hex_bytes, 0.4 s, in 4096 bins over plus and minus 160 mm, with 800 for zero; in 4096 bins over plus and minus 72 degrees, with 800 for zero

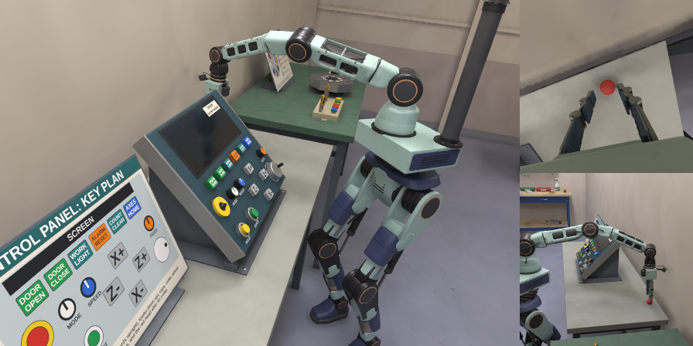R -141 612 1575, -8 100 3, 37 0 93, 51. Base. Camera 1480, 4 47 88, 100 -9 0

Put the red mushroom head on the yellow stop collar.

80082093C7F48067FFA19800800800
